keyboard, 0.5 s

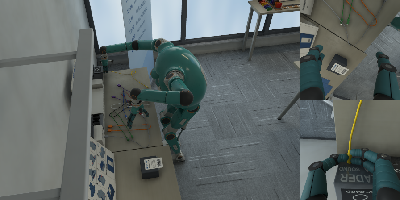R -494 1531 2029, -8 100 -2, 23 0 -97, 3, tips 0 -12 130, 12 9 130, -12 9 131. L -139 1316 1200, -1 100 -1, 79 1 61, 126, tips 0 75 145, 12 -74 147, -12 -74 147. Base. Camera 2312, -3 69 73, 100 5 0

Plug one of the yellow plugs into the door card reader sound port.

R> d6 w1 z15 thumb 0 -16 7 index 0 18 5 middle 0 18 5
